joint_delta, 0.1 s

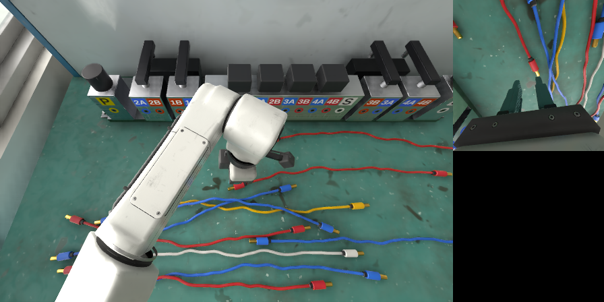R joints -89 67 99 118 -61 -98 -121, 636 176 72, -4 11 -99, -100 -4 3, 30. Torso joints 586. Base. Head 0 67. Camera 500 195 542, 39 0 -92, 0 -100 0

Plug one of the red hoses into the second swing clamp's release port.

R497471503518529473396500 B500500500
